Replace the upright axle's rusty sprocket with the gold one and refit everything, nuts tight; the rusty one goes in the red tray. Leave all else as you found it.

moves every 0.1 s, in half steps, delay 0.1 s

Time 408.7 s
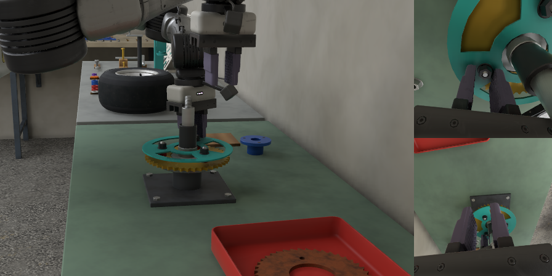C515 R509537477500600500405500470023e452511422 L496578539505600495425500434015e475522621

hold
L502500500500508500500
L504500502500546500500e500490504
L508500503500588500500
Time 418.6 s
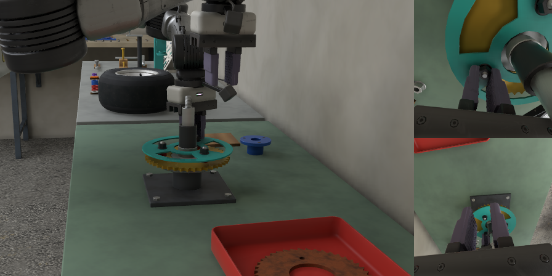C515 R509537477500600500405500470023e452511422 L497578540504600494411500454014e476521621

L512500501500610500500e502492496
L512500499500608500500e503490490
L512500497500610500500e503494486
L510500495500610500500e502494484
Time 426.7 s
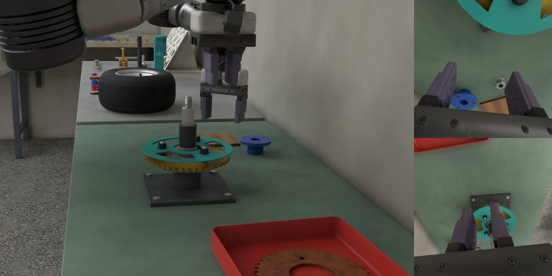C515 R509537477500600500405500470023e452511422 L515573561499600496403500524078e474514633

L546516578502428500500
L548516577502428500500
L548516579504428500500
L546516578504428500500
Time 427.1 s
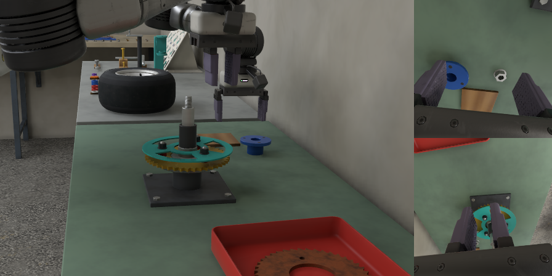C515 R509537477500600500405500470023e452511422 L526577579500600498405500469094e472516640

L544514572502434500500e494502517
L539516562502442502500
L529530545502456502500
L517548528502472500500
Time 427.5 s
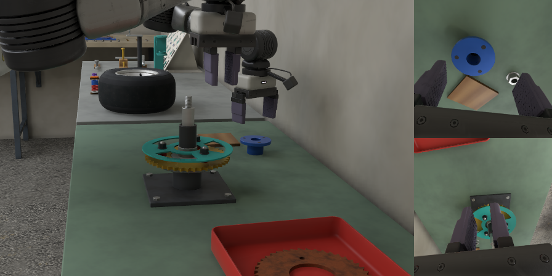C515 R509537477500600500405500470023e452510422 L534581592500600500428500431094e471519642

L507546513500488500500
L502532504500496500500
L500516500
L500506500
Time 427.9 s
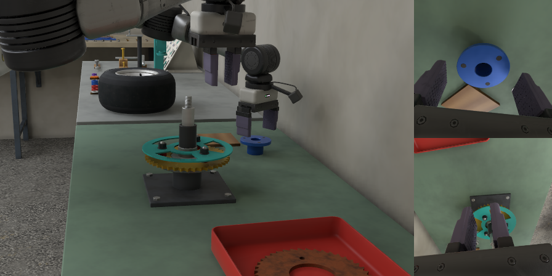C515 R509537477500600500405500470023e452510422 L535589594500600500432500427094e471523640

hold
hold
hold
L500514500
L498528500
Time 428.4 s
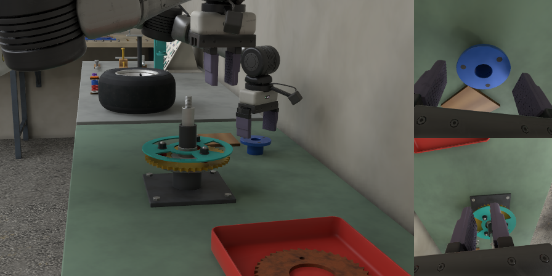C515 R509537477500600500405500470023e452510422 L535589594500600500432500427094e471524640

L498532498
L498526500500500498475
L500514500
hold
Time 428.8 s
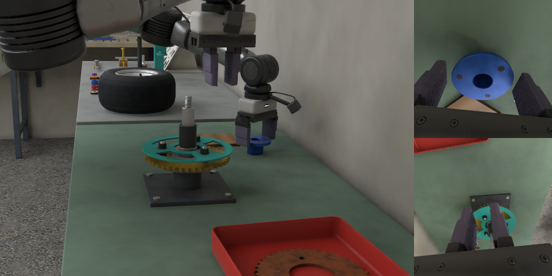C515 R509537477500600500405500470023e452510422 L535595594501600500432500427094e470527639

hold
hold
hold
L500498500
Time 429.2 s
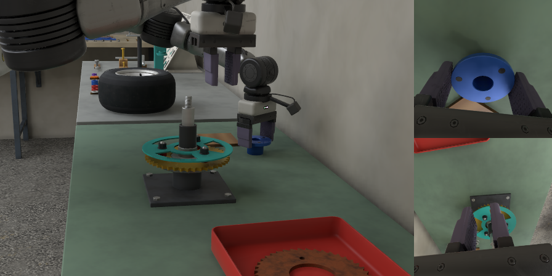C515 R509537477500600500405500470023e452510422 L535596594501600500432500427078e470527639

L500482500
L498460498e505472510
L495434488e505458512
L487414473e505452510
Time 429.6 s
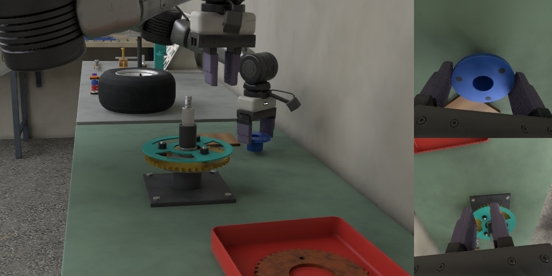C515 R509537477500600500405500470023e452511422 L534590594501600500432501427078e471522641

L473414449e506454501
L458426428e507464491
L451436415e510468479
L449438411e515464466
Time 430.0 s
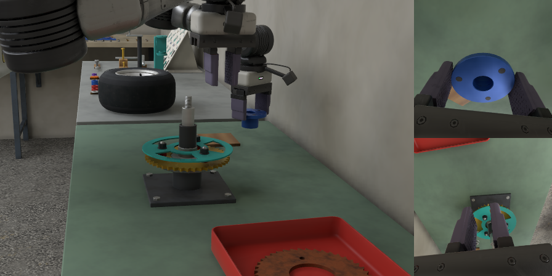C515 R509537477500600500405500470023e452511422 L527573581501600500432501427078e472513640

L451438411e511466467
L451438413e514468458
L449440413
L449440411
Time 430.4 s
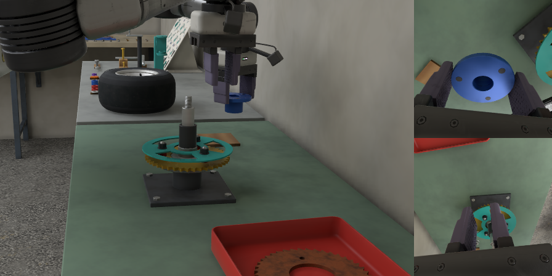C515 R509537477500600500405500470023e452510422 L516559562501600500432501427078e475505631

L451440411
L451440411e507460435
L451440415
L451444415
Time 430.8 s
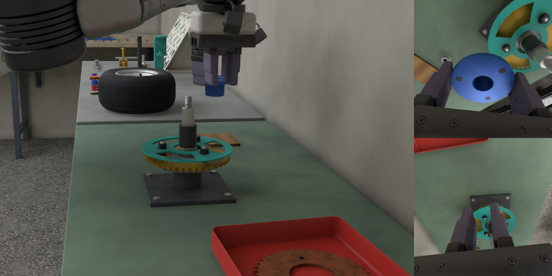C515 R509537477500600500405500470023e452511422 L505546542501600500432501427078e476498617

L451460415
L456484420
L473524453
L491556487e503524488
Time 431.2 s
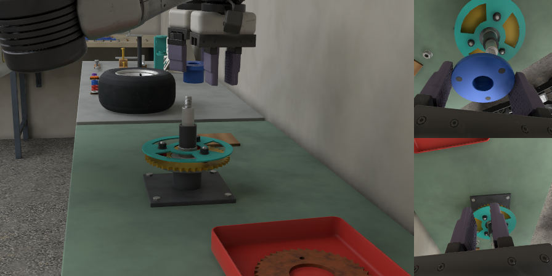C515 R509537477500600500405500470023e452511422 L494540525501600500432501427078e476496604

L500554502
L502532502
L502516500
hold
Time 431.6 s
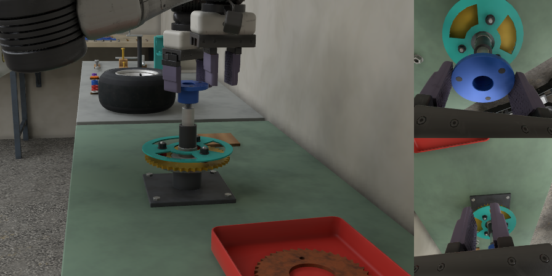C515 R509537477500600500405500470023e452511422 L494550524500600500432500427078e477500604

L500500502
hold
hold
hold
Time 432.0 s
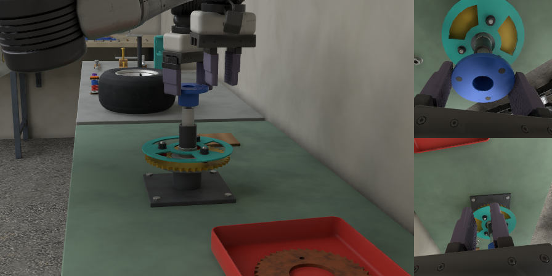C515 R509537477500600500405500470023e452511422 L494550525501600500432500427078e477500604

L500502500
L500506500
L500510500
L500510498
L500510498
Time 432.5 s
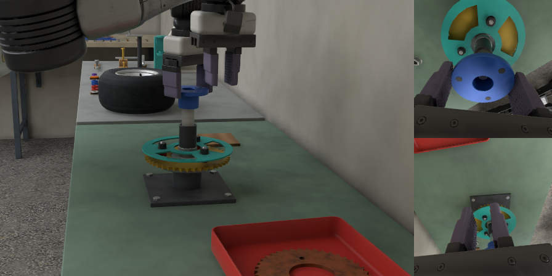C515 R509537477500600500405500470023e452511422 L494552524501600500432500427078e477501604

L500510500
L500512500
L500512500
L500510500
